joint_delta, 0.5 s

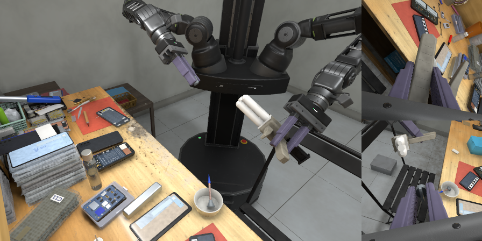R joints 103 58 110 129 135 -43 -58, 476 -191 282, 51 64 -58, 86 -36 36, 17. L joints 49 49 60 110 107 -14 46, 641 64 180, 58 -57 -58, -24 -80 55, 28. Torso joints 528. Camera 1136 -153 599, -81 -9 -58, -12 99 1

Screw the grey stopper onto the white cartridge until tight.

R371527443492474524428483 L502502504500504496497472
